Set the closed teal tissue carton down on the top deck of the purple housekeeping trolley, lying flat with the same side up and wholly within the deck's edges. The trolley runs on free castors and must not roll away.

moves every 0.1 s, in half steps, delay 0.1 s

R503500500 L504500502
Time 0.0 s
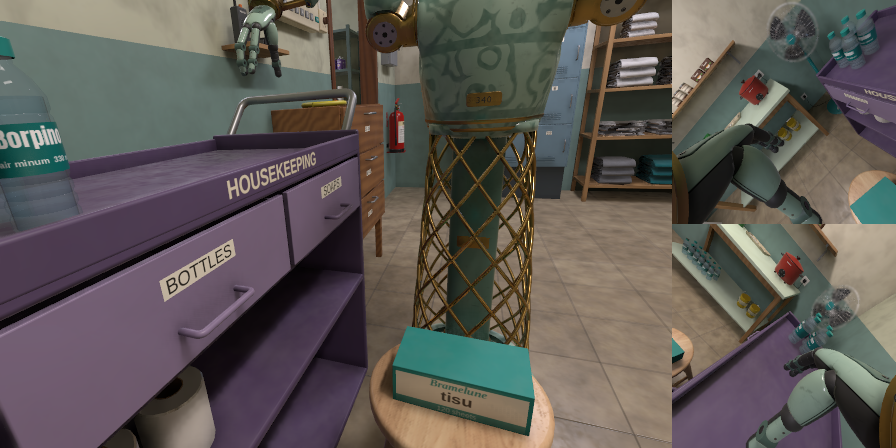C518 R470482423500600500464500407081t513490603i518589604m503590605e516414421 L548461367500600500536500593081t513510603i518411604m503411605e613414385

Rt500499500i500502500
Rt500493497i500508496m500505498
Rt499487493i500515491m500512493
Rt500482488i500518488m500514491
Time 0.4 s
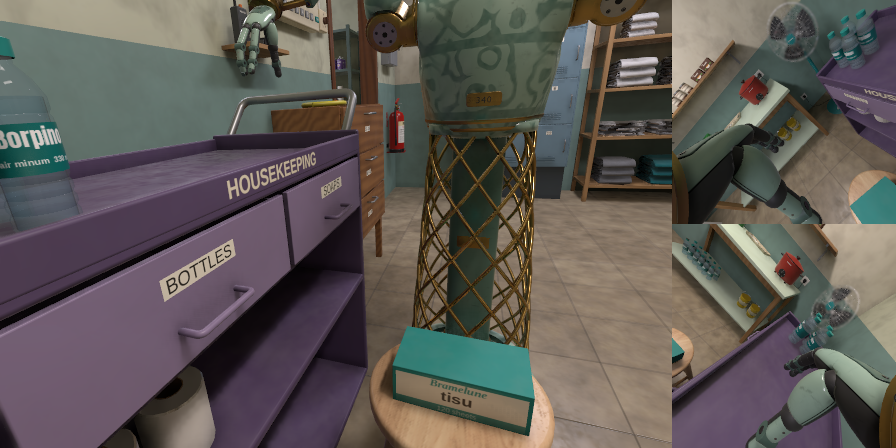C518 R470482423500600500464500407081t512488603i518590604m503590605e516414421 L548461367500600500536500593081t513510603i518411604m503411605e613414385

Rt499485488i500516488m500514489
Ri500512490m500512491
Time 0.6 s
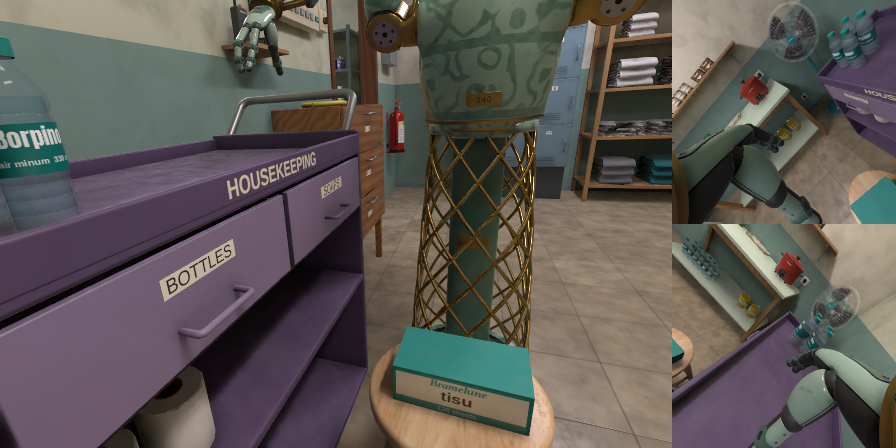C518 R470482423500600500464500407081t512478598i518599599m503599600e516414421 L548461367500600500536500593081t513510603i518411604m503411605e613414385

Ri500508492
Rt501498498i500502497m500504497
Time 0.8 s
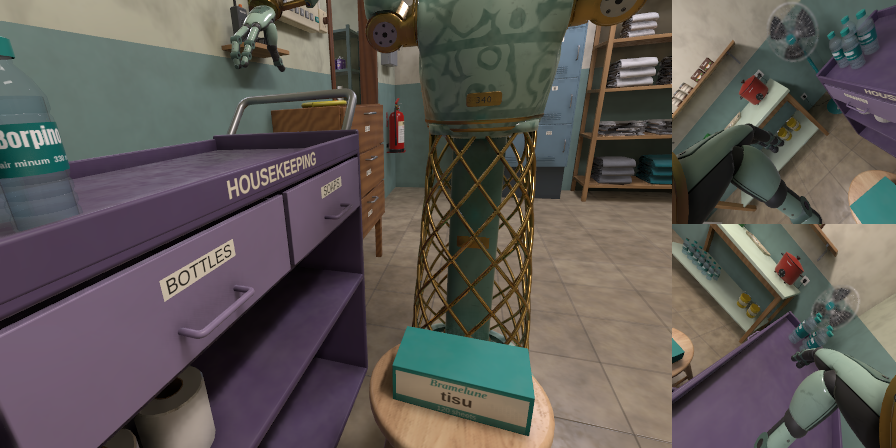C518 R470482423500600500464500407081t512470591i518608593m503607594e516414421 L548461367500600500536500593081t513510603i518411604m503411605e613414385

Ri500500499
R510506490500496500500 L515500496
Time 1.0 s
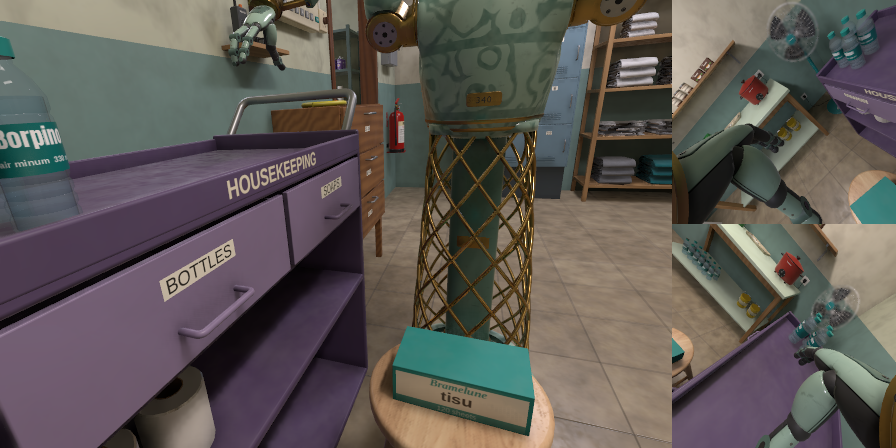C518 R470482423500600500464500407081t512469589i518611589m503610591e516414421 L548461367500600500536500593081t513510603i518411604m503411605e613414385

R521516471500492500500 L534500489
R533528451498486501500 L549500482
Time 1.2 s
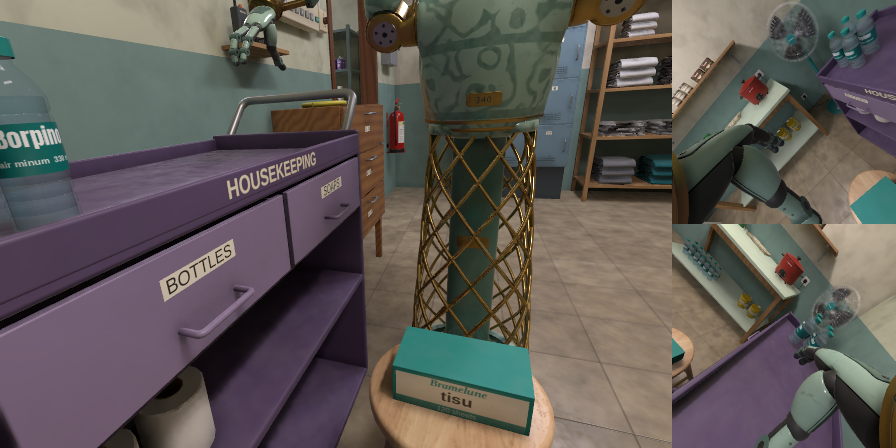C518 R470483422501600500465500406081t513469589i518610590m503611591e517414421 L549461367500600500536500593081t513510603i518411604m503411605e614414384

R541536435498480501500 L555500480
R546544426500478500500 L549500482
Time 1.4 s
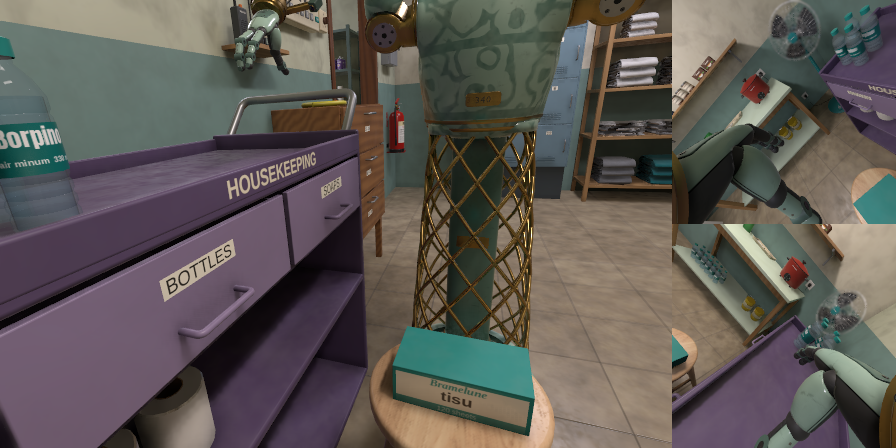C518 R474486417500600500469500405081t513469589i518610590m503611591e519415418 L554461364500600500536500593081t513510603i518411604m503411605e619414383

R550550421500478500500 L536502487
R551554422498480501500 L521502494
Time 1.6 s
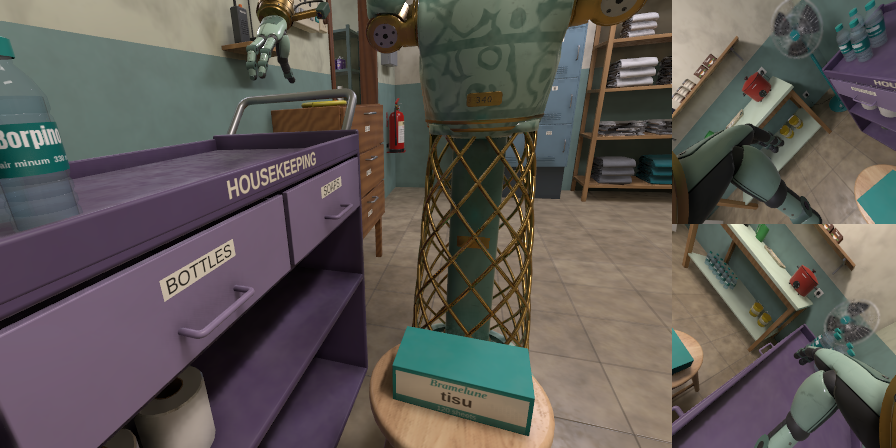C518 R479490409500600500478500403081t513469589i518610590m503611591e522418414 L559461362500600500536500593081t513510603i518411604m503411605e625415382

R552558427497482500500e519518475 L508500501
R553562431499484498500e505508491
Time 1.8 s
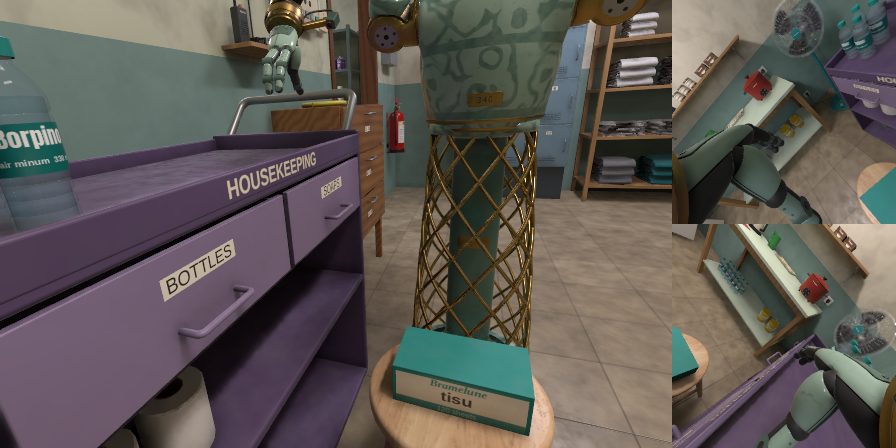C518 R484496400500600500485500401081t513469589i518610590m503611591e525421409 L562461361500600500537500593081t513510603i518411604m503411605e627416382

R555564434497486500500e497508492
R559566439498490501500e492516486
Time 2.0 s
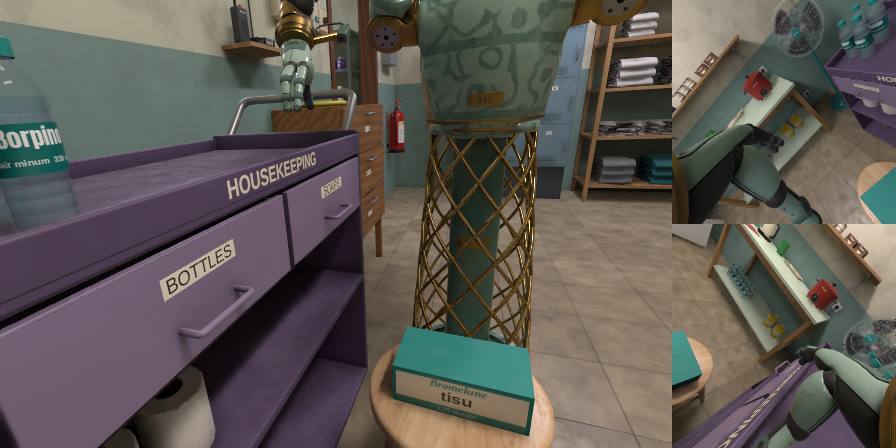C518 R490503392500600501491501400081t513469589i518610590m503611591e526422408 L562461361500600500536500593081t513510603i518411604m503411605e627416382

R561568442e488524479
R562572446497498500500e489536470
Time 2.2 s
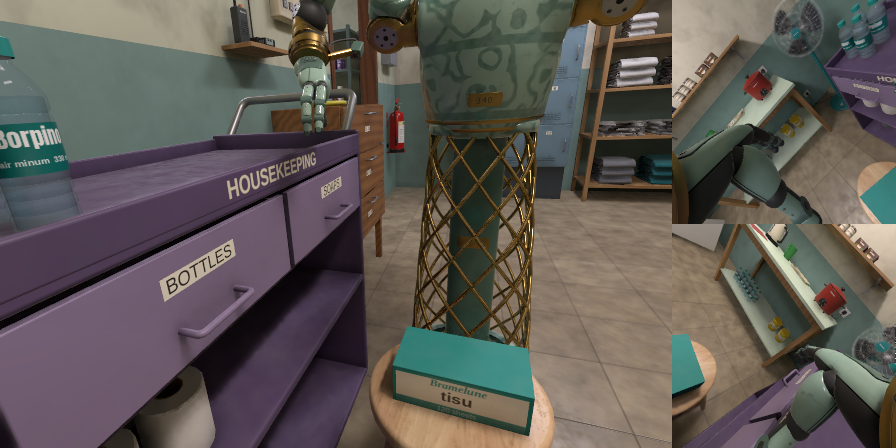C518 R496511385499600501495501400081t513469589i518610590m503611591e526423407 L562461361500600500536500593081t513510603i518411604m503411605e627416382

R564576452497500500500e495548464
R565580460497504500500e502558460
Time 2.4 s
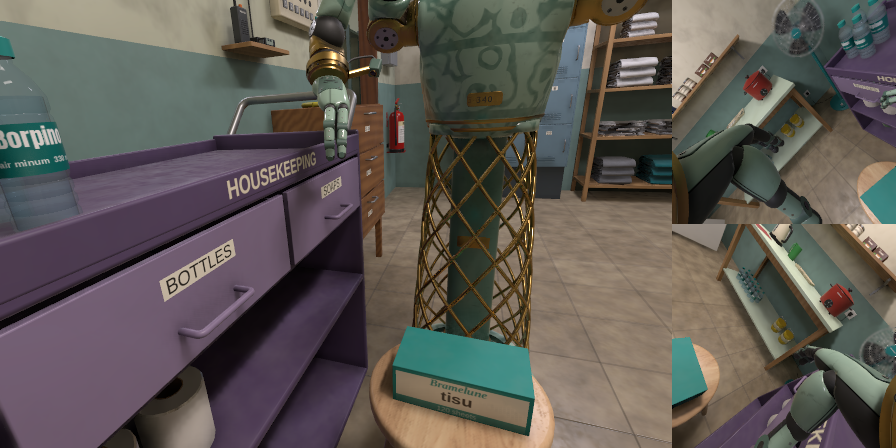C518 R503519379499600500496500400081t513469589i518610590m503611591e525427404 L562461361500600500536500593081t513510603i518411604m503411605e627416382

R564580465497508500500e508564461
R565582472499512498500e512570463
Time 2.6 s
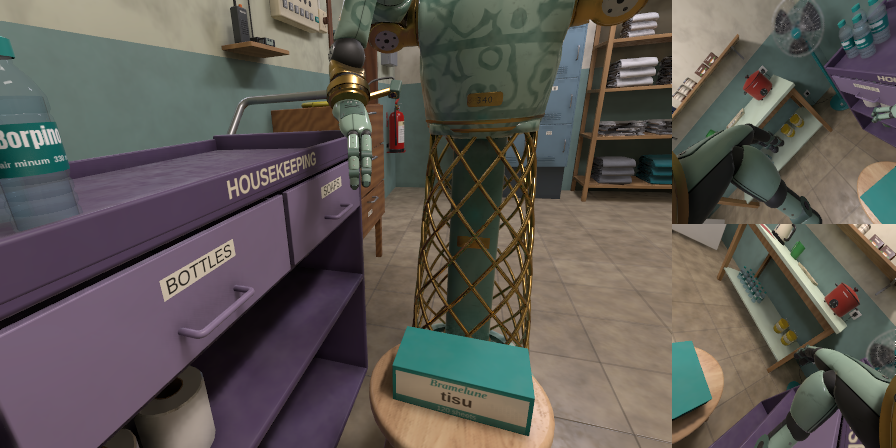C518 R510528374499600500495500400081t513469589i518610590m503611591e525433399 L562461361500600500536500593081t513510603i518411604m503411605e627416382

R566584477499514498500e515576468
R565586482498516501500e515582473
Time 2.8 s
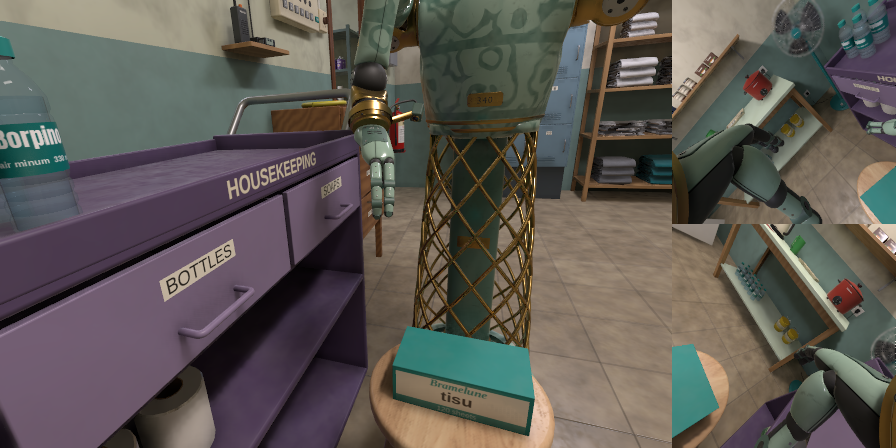C518 R517537371500600500490500400081t513469589i518610590m503611591e527441395 L562461361500600500536500593081t513510603i518411604m503411605e627416382

R564586488498520501500e515584481
R562586492499522498500e516588488
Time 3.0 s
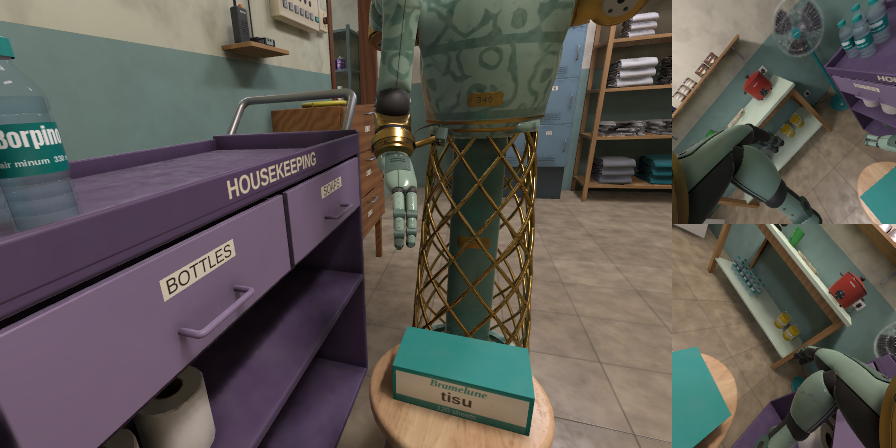C518 R525547369499600500485500401081t513469589i518610590m503611591e529450392 L562461361500600500536500593081t513510603i518411604m503411605e627416382

R562586495499522498500e510594497
R560580496500520500500e501594504
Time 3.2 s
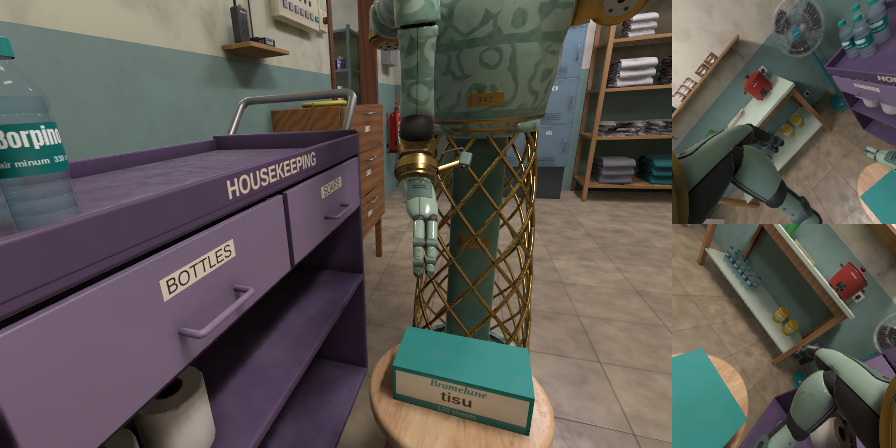C518 R532557368500600500476500403081t513469589i518610590m503611591e531460391 L562461361500600500536500593081t513510603i518411604m503411605e627416382

R556576497500520500500e500592513
R545564496499516498500e504582518
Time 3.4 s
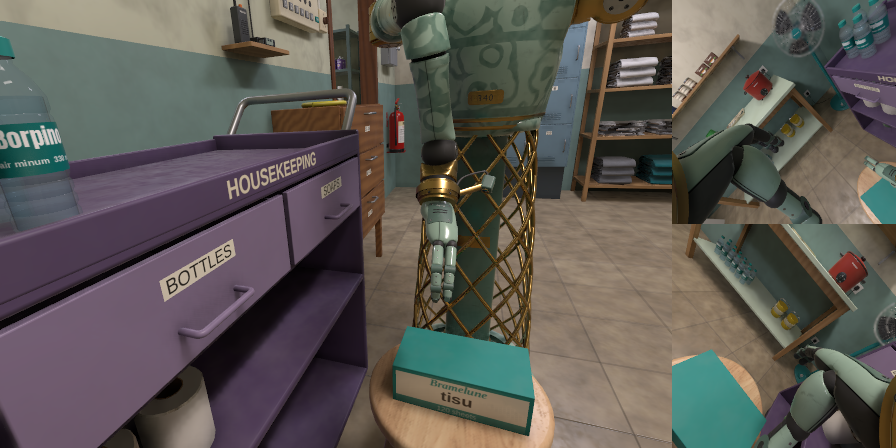C518 R539566367499600500469500405081t513469589i518610590m503611591e532470391 L562461361500600500536500593081t513510603i518411604m503411605e627415382

R533548497499512498500e505564519
R520528500500508500500e504542515
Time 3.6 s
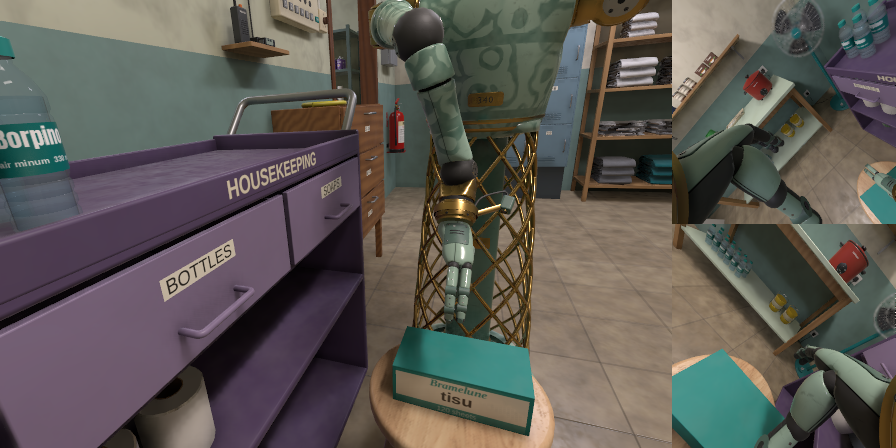C518 R544573367500600500462500407081t513469589i518610590m503611591e533479393 L562461361500600500536500593081t513510603i518411604m503411605e627416382

R507510502
hold
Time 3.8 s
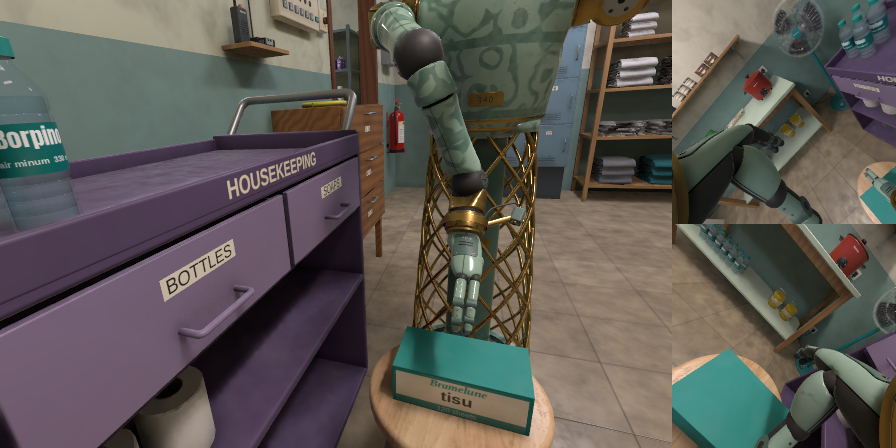C518 R547577366499600501459500409081t513469589i518610590m503611591e533484395 L562461361500600500536500593081t513510603i518411604m503411605e627416382

R498500501
hold
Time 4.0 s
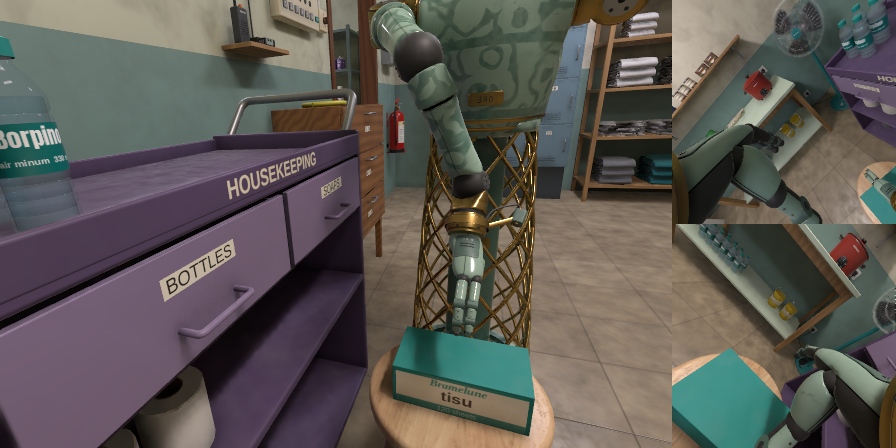C518 R547577366499600501459500409081t513469589i518610590m503611591e533485395 L562461361500600500536500593081t513510603i518411604m503411605e627416382

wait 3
R498498504 L498498504
hold
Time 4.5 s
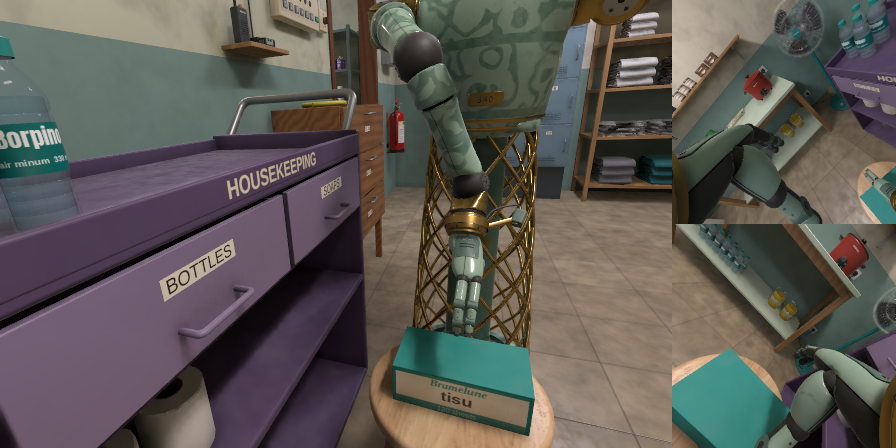C518 R547577366500600501459500409081t513469589i518610590m503611591e533485395 L562461361500600500536500593081t513510603i518411604m503411605e627416382

hold
hold
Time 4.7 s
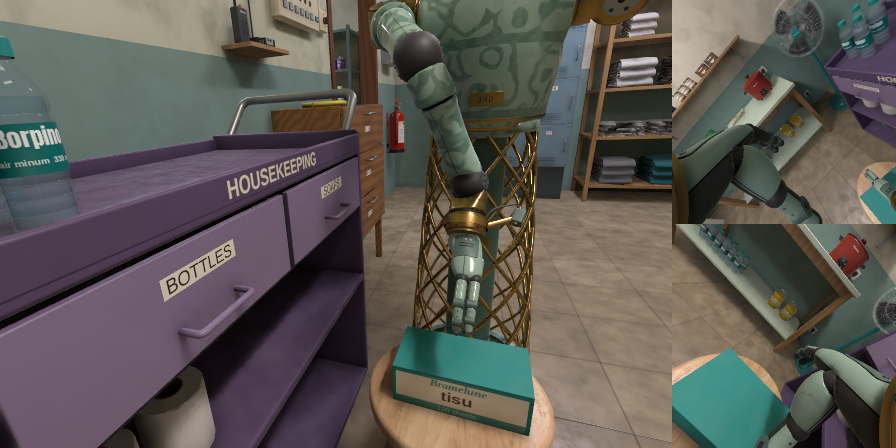C518 R547577366500600500459500409081t513469589i518610590m503611591e533484395 L562461361500600500536500593081t513510603i518411604m503411605e627416382

R500506503e498508501 L498506504e499508498
R500520503e498522501 L498520504e499522498
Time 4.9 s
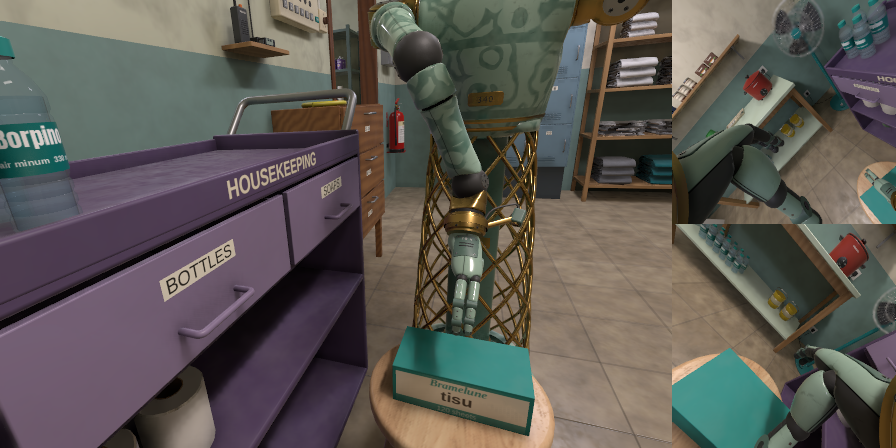C518 R547577366500600500459500409081t513469589i518610590m503611591e533484395 L562461361500600500536500593081t513510603i518411604m503411605e627416382

R498534501e500536500 L500534503e499536498
R498540501e500542500 L500540503e500544497
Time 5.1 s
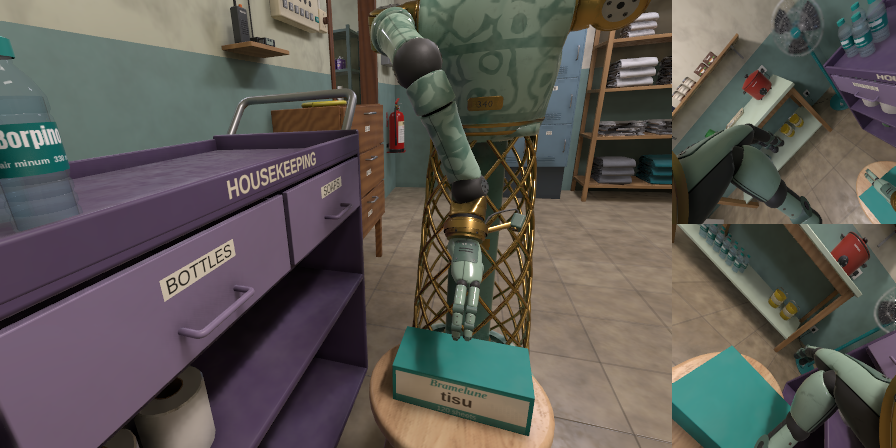C518 R547580367500600500459500409081t513469589i518610590m503611591e533487395 L562464361500600500536500593081t513510603i518411604m503411605e627418382

R500536503e499538498 L500538503e499542498
R500524503e499526498 L500526503e499528498
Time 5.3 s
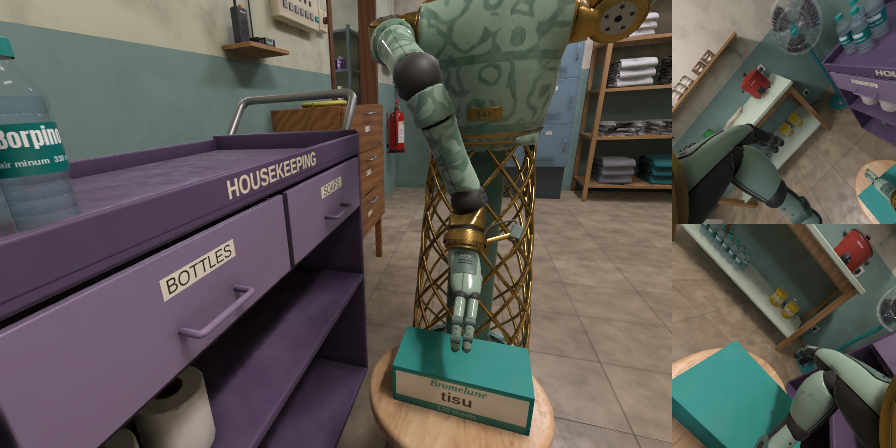C518 R547585367500600501459500409081t513469589i518610590m503611591e533491395 L562469361500600500536500593081t513510603i518411604m503411605e627422383

L498508504e498512497
hold
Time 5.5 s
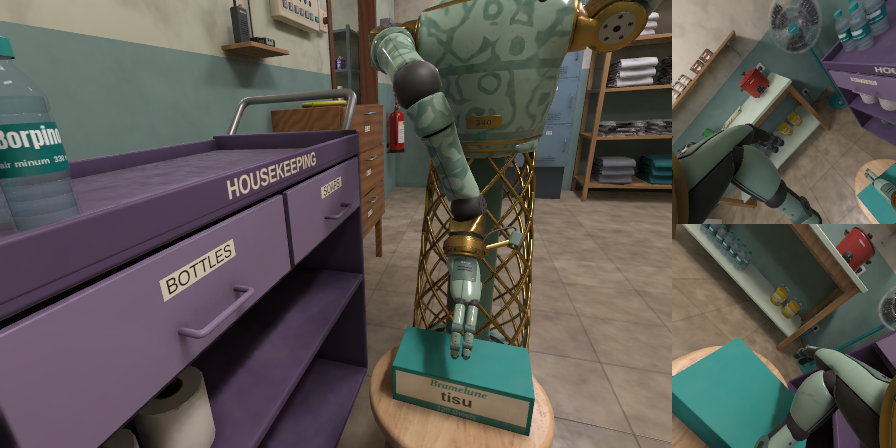C518 R547587367500600501459500409081t513469589i518610590m503611591e533494395 L562471361500600500536500593081t513510603i518411604m503411605e627426383

hold
hold
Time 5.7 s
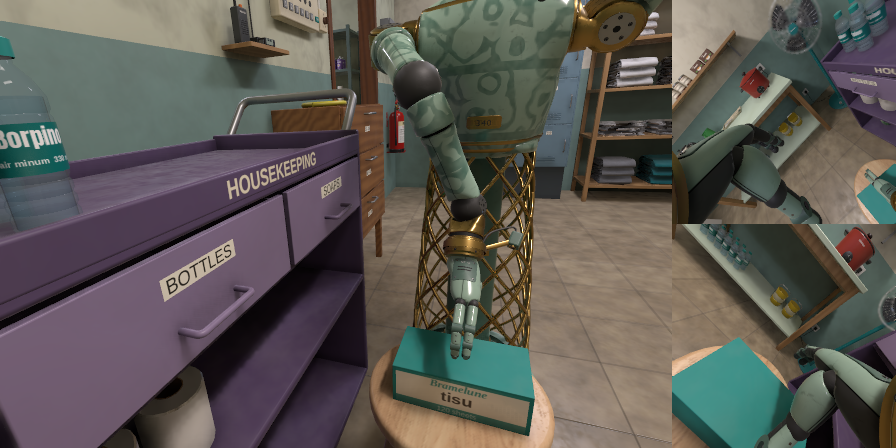C518 R547587367500600500459500409081t513469589i518610590m503611591e533494395 L562471361500600500536500593081t513510603i518411604m503411605e627426383

R498514501e496520508
R498530501497500500500e489538519
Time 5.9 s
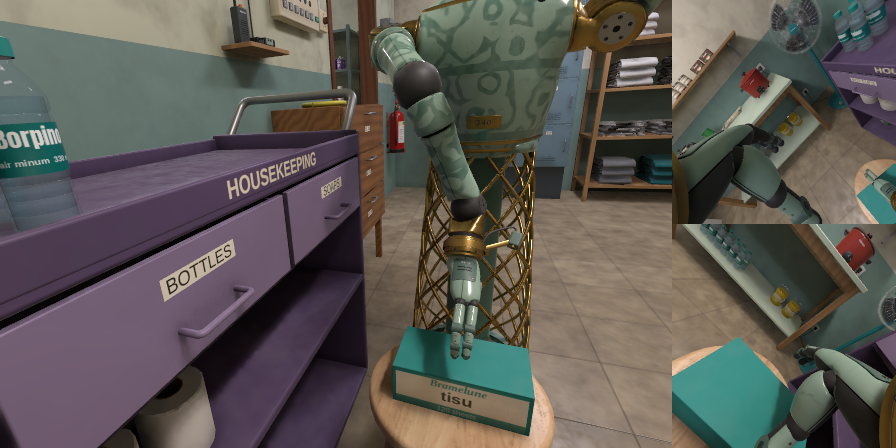C518 R547587367500600500459500409081t513469589i518610590m503611591e533494395 L562471361500600500536500593081t513510603i518411604m503411605e627426383

R497540502e490548526
R495544504e492550529
